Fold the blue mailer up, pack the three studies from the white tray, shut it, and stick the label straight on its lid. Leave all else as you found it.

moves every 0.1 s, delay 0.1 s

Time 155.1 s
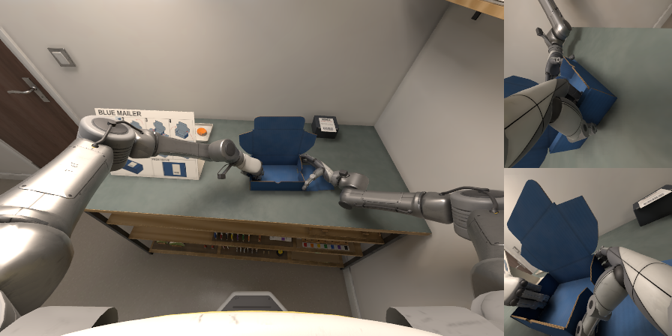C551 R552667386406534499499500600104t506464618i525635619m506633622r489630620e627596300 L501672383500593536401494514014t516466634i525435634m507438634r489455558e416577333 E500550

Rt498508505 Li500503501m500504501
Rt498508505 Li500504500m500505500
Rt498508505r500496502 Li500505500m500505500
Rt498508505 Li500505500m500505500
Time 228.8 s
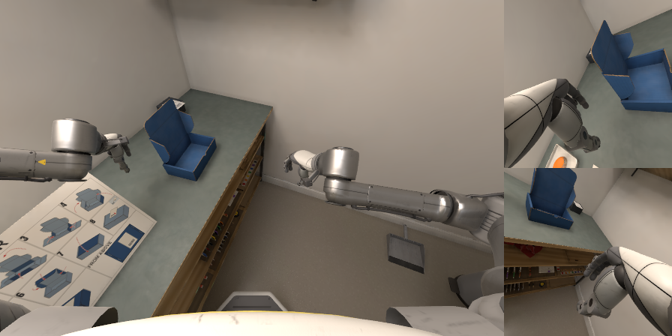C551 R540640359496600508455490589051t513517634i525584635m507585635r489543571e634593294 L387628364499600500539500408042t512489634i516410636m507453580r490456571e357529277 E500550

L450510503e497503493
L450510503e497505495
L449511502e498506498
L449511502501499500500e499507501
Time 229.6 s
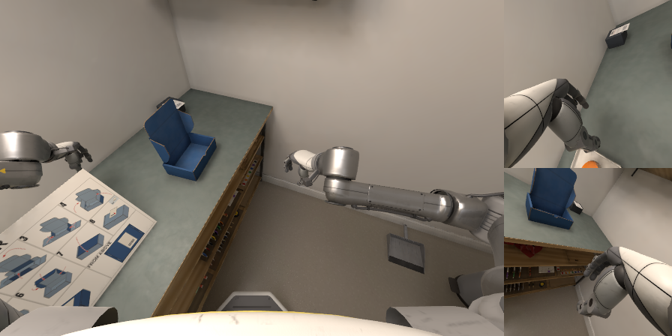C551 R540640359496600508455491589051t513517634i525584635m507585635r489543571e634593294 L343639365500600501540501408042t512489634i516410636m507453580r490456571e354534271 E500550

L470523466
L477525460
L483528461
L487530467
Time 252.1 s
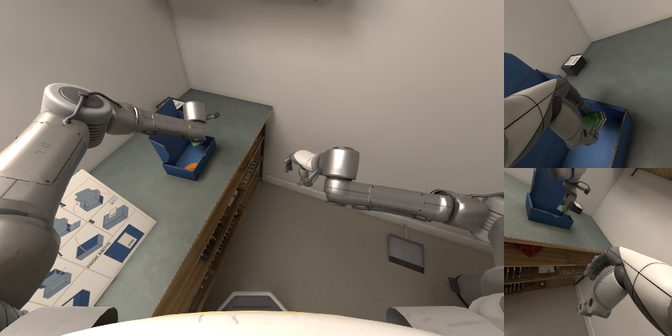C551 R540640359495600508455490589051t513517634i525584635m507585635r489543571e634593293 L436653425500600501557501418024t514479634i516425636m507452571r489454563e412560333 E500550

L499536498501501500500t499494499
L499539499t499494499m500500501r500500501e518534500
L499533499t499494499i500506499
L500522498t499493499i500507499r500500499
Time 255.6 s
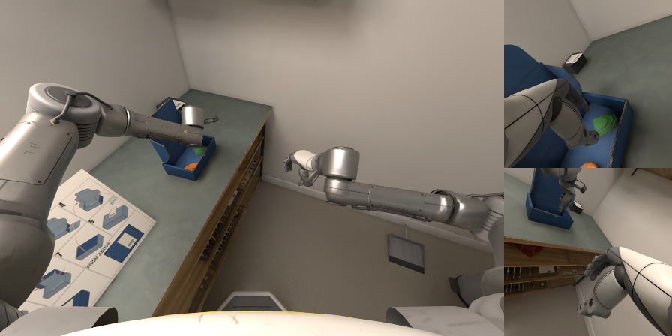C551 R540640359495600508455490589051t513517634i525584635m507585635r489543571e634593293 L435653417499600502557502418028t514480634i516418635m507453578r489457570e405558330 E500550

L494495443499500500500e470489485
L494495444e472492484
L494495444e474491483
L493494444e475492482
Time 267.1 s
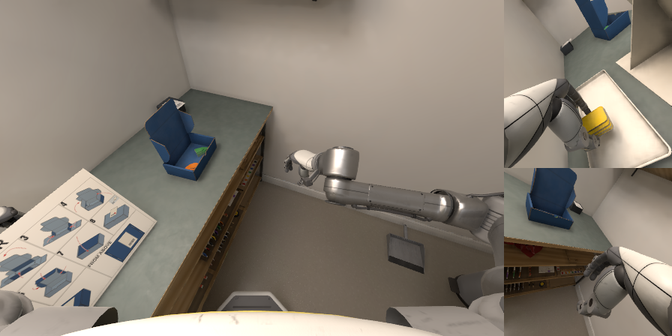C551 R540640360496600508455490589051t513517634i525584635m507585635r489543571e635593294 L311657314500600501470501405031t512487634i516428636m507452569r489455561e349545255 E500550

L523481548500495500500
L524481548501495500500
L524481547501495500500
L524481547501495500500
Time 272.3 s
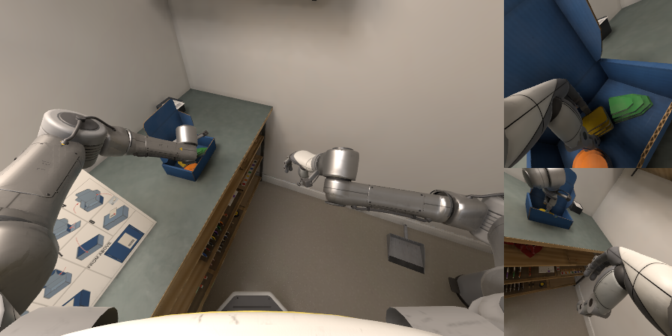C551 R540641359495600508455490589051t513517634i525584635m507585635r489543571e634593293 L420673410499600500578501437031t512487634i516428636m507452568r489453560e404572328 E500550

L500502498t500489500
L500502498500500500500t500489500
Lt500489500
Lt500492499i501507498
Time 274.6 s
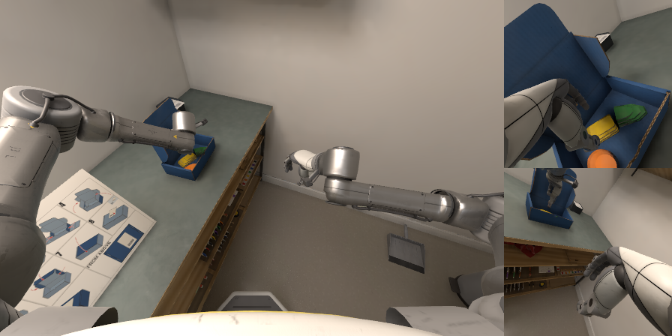C551 R540640359495600508455490589051t513517634i525584635m507585635r489543571e634592293 L424654408499600502575502434037t513487634i517413635m506453580r489457571e398557328 E500550

R499499499 L537483471501517500500t500502500i500501500m501500500r499500500
R497496498500498500500 L533489470501518500500t500500501m501500500r500500501
R494493497499496499500 L528493470501518500500t500502500i500495500m500500501r500500501
R492491497499496499500 L523496470502519500500
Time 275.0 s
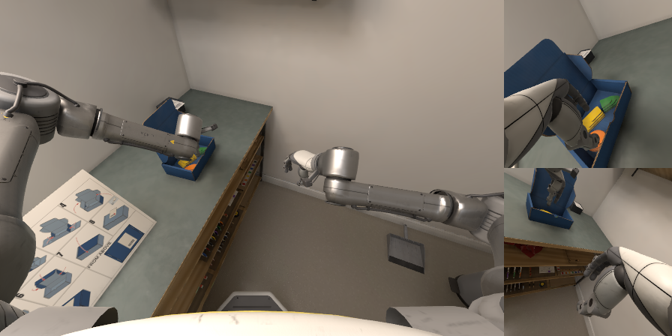C551 R539640359495600508454491588051t513517634i525584635m507585635r489543571e634592294 L439647398499600505558504418035t513485634i516416635m507453580r489457571e394551325 E500550

R492491497499496499500 L520497470502519499500
R491490496498495499500e498496507 L520497470501519499500e490497493
R491490496498495499500e497490512 L520497470501518500500e492497495
R491489497498495499500e497487514 L520497470501518500500e492499495
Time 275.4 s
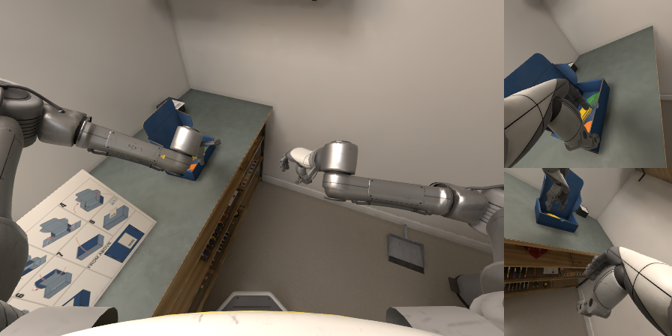C551 R536637358497600506448493585051t513517634i525584635m507585635r489543571e633590297 L449645386500600508533507406035t513485634i516414635m507453581r489457572e389550322 E500550

R491489497498494499500 L520497471502519500500e491501495
R490488496498494499500 L519497471502519499500e491501494
R489488496499494499500 L519497470501518499500e492501495
R490489496499494499500 L519497471501518499500e494501496
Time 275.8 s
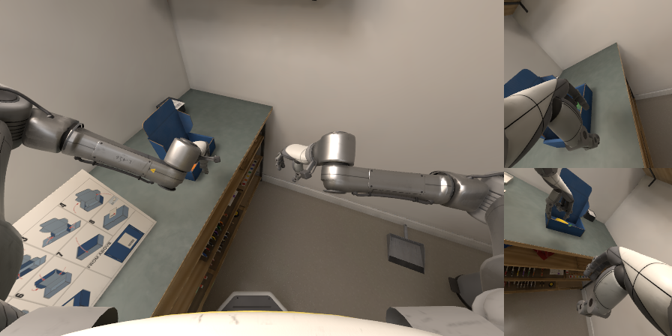C551 R532632356498600503441496581051t513517634i525584635m507585635r489543571e631585302 L457644374502599511506510401035t513485634i516414635m507453581r489457572e386550319 E500550

R492490496498495499500 L520497471502518500500
R493492497498496499500 L520497471502518500500
R494493498499497500500 L520498471501519500500
R494493498499497500500 L519497471501519500500e498500499
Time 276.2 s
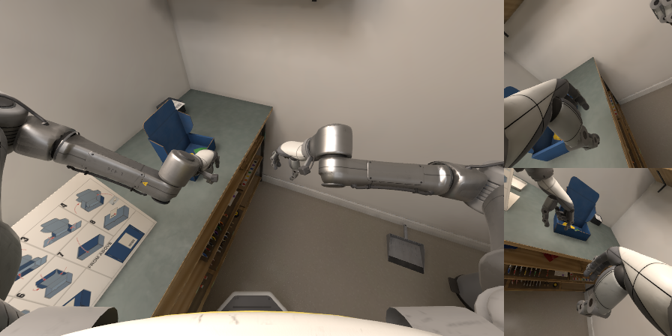C551 R529629355499600501435499576051t513517634i525584635m507585635r489543571e630581306 L466643362505599512480513403035t513485634i516414635m507453581r489457572e384551318 E500550

R495493497499497499500 L519497471502518499500e499501500
R497495498 L520496471502518499500
R499497499500499500500 L520496471501518500500
R500499499 L518497474501517500500
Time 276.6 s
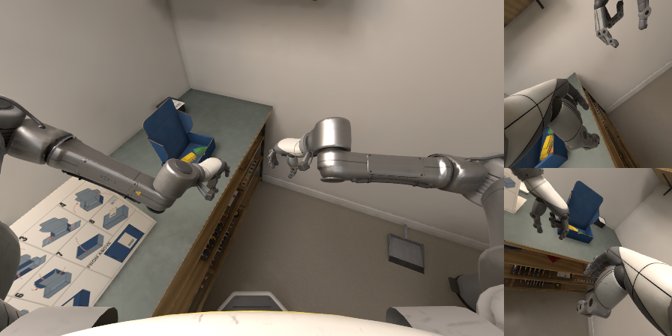C551 R527626355500600499432501574051t513517634i525584635m507585635r489543571e629579308 L475641350508599514454516412035t513485634i516414635m507453581r489457572e383551317 E500550

L515498478501514500500
L508499486500508499500
L502499495500503499500
hold
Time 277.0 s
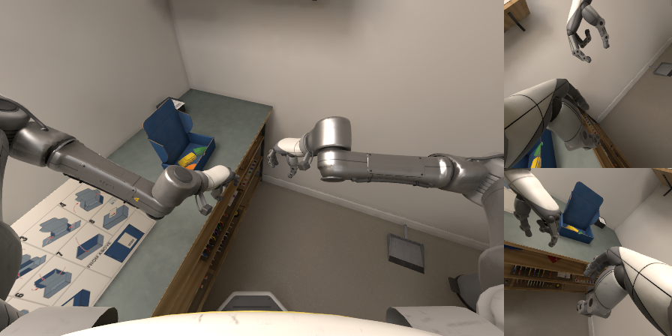C551 R527626355500600500432500573051t513517634i525584635m507585635r489543571e629579308 L481641341511599513438517423035t513485634i516414635m507453581r489457572e383552318 E500550

hold
hold
hold
L501499499
R500499499 L502500499
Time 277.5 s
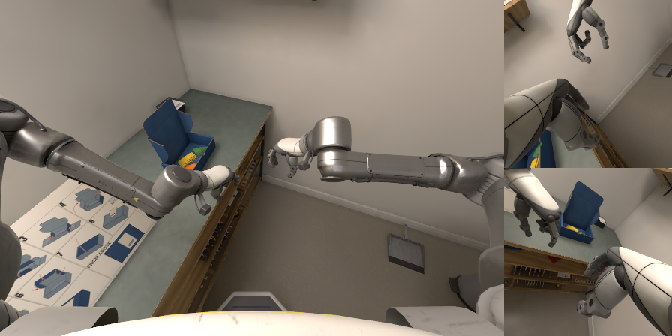C551 R527626355500600500432500573051t513517634i525584635m507585635r489543571e629579308 L481641341511598513438517424035t513485634i516414635m507453581r489457572e383552317 E500550

hold
hold
hold
R500499499 B501499502
B503495507
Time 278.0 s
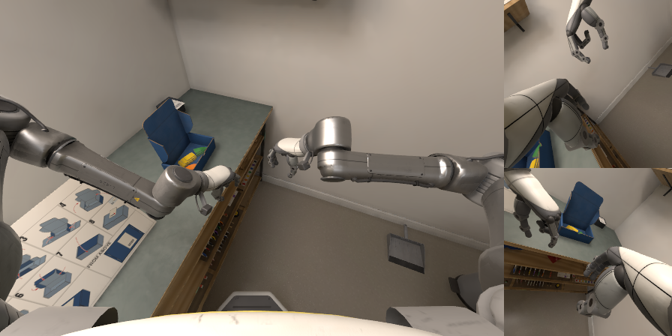C551 R527626355500600500432500573051t513517634i525584635m507585635r489543571e629579308 L482641342511598513438517424035t513485634i516414635m507453581r489457572e383552318 E500550

B506488515
B510482523
B514476531
L502499500 B517471538
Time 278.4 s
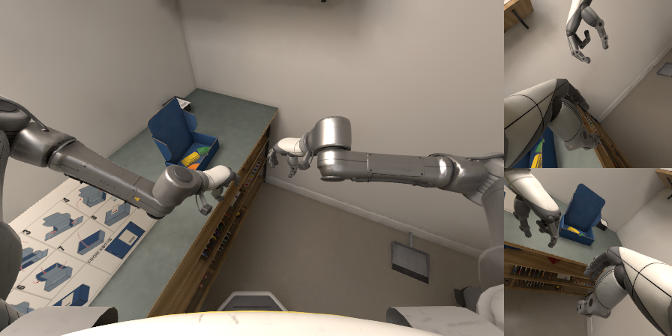C551 R527625355500600500432500573051t513517634i525584635m507585635r489543571e629579307 L482641342511598513438518424035t513485634i516414635m507453581r489457572e384553319 E500550

B520465546
B523460553
B527456559
B530452564
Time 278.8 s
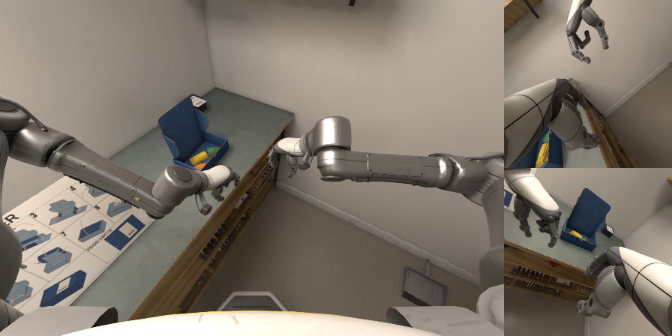C551 R527625355500600500432500573051t513517634i525584635m507585635r489543571e628579305 L482641342511598513438517424035t513485634i516414635m507453581r489457572e383552319 E500550

L501500500 B532449569
B534446573
B535443577
B537441580
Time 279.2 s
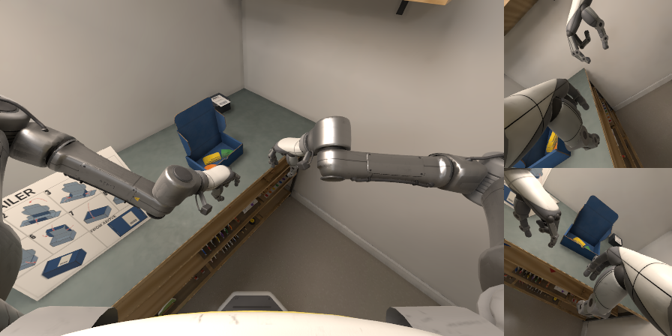C551 R527626355500600500432500573051t513517634i525584635m507585635r489543571e628579303 L482641342511598513438517424035t513485634i516414635m507453581r489457572e383552320 E500550

B538439582
B539438583
B540438584
B539439583
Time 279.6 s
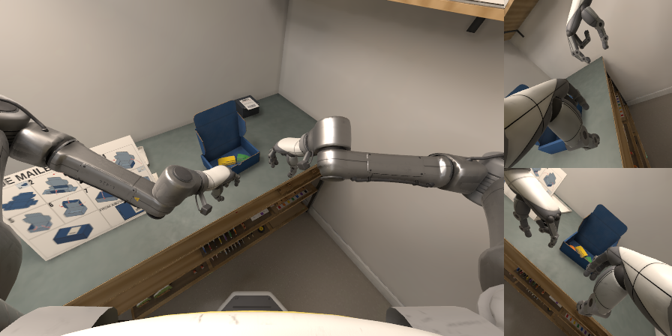C551 R527626355500600500432500573051t513517634i525584635m507585635r489543571e627579303 L482641342511598513438517424035t513485634i516414635m507453581r489457572e383552320 E500550

B539439582
B538441580
B536443578
B534445574
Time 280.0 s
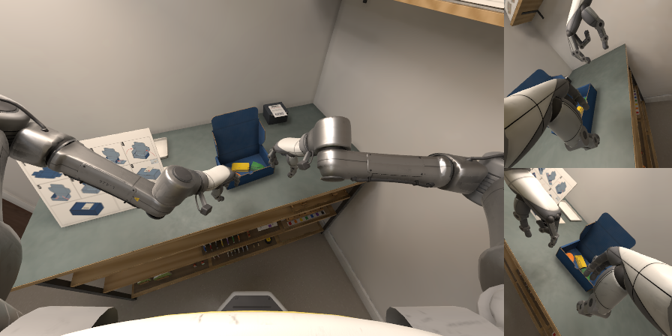C551 R527626355500600499432500573051t513517634i525584635m507585635r489543571e627579303 L482641342511599513438517424035t513485634i516414635m507453581r489457572e382552320 E500550

B532448570
B530452565
B527456559
B524460553
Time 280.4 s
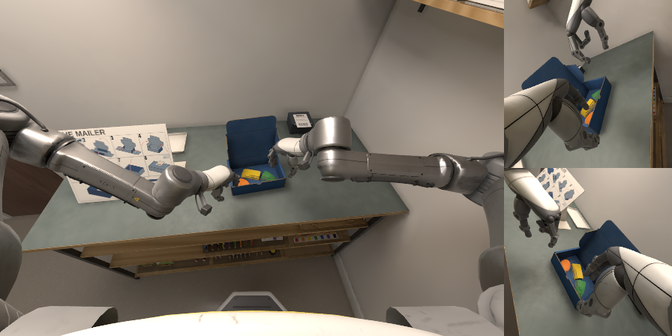C551 R526626355500600499432500573051t513517634i525584635m507585635r489543571e627579304 L482641342511599513438517424035t513485634i516414635m507453581r489457572e382552319 E500550

B521465547
B517470540
B514475533
B511481524
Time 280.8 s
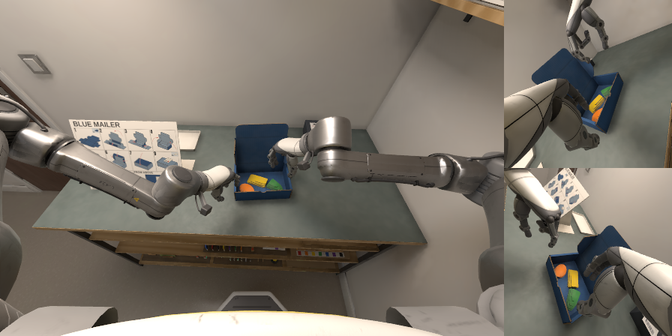C551 R526626355500600499432500573051t513517634i525584635m507585635r489543571e628578306 L482641341511599513438517424035t513485634i516414635m507453581r489457572e383552318 E500550

B507487516
B503494509
hold
hold
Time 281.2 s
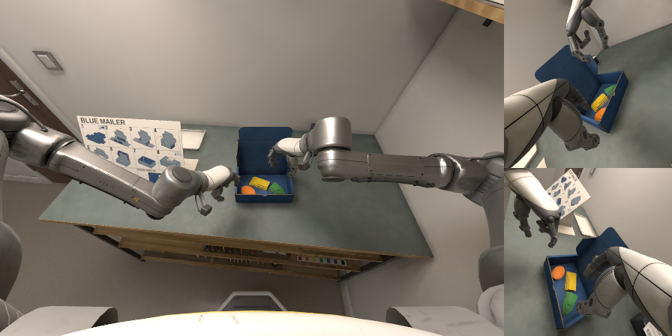C551 R526626354500600499432500573051t513517634i525584635m507585635r489543571e628578308 L481641341511599513438517424035t513485634i516414635m507453581r489457572e383552317 E500550

hold
hold
hold
hold
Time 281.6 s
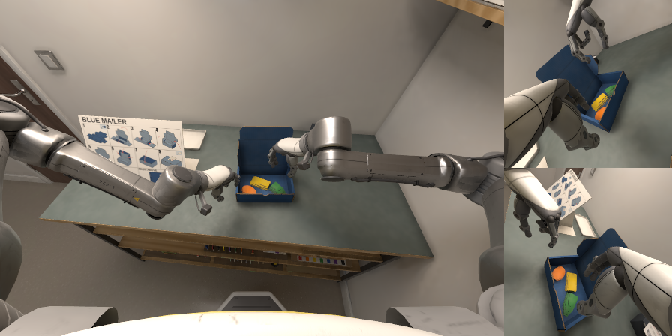C551 R527626355500600500432500573051t513517634i525584635m507585635r489543571e629579308 L482641342511598513438517424035t513485634i516414635m507453581r489457572e383552318 E500550

hold
hold
Ri500501500
Rt499496501i499505501m499494498
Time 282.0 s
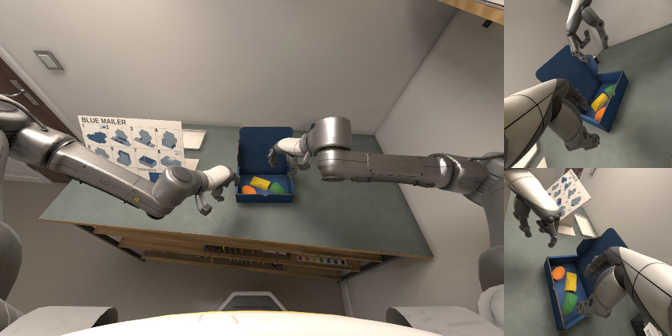C551 R527625355500600500432500573051t513517634i525584635m507585635r489543571e629579308 L482641342511598513438517424035t513485634i516414635m507453581r489457572e383552318 E500550

Rt498488502i496515502m498477486
Rt497480500i495522500m499465465
Rt497478498i494521498m501470456
Ri494513497m501485464
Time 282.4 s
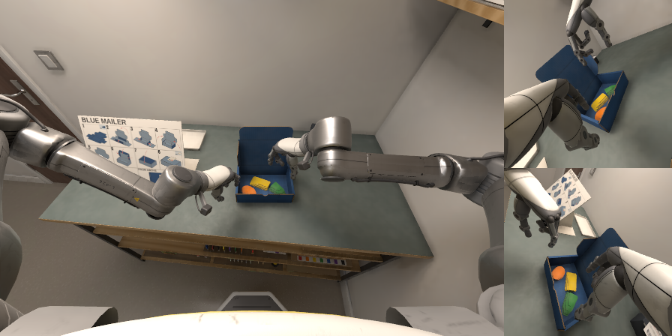C551 R527626355500600500432500573060t511502635i521603637m505555611r489543571e629579308 L482641342511598513438517424035t513485634i516414635m507453581r489457572e383552318 E500550

Rt499491498m501497483
Rm500498493
Rm500500495
hold
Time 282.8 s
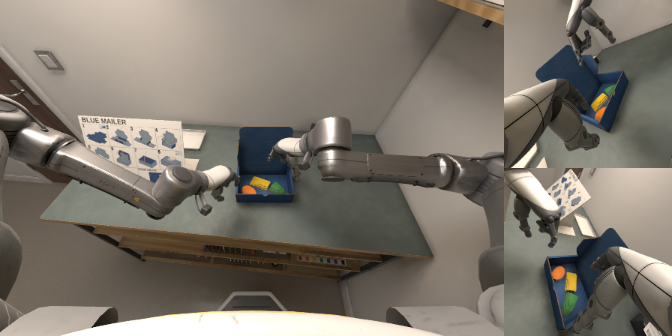C551 R527626355500600500432500573072t509490633i516610635m506546584r489543571e629579308 L482641342511598513438517424035t513485634i516414635m507453581r489457572e383552318 E500550

Lt499503501i501495501m500500505
Lt498511502i503487502m499493526
Lt497519501i505479501m499467548
Lt497521499i504481499m501440547
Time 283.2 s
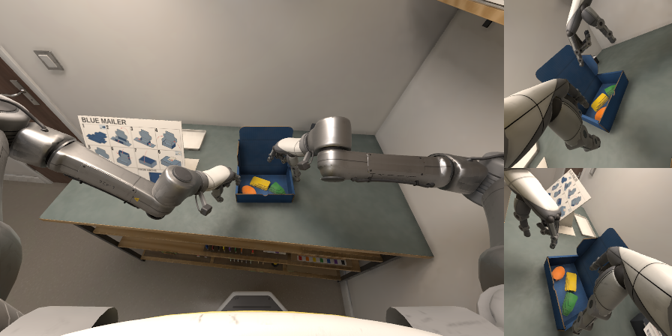C551 R527626355500600500432500573073t509490633i516610635m506547580r489543571e629579308 L482641342511598513438517424048t511492635i520403637m504452597r489457572e383552318 E500550

Lt498515497i503493499m504448529
Lt499507498i503495499m500464507
Li503497499m500485499
Lm499491499
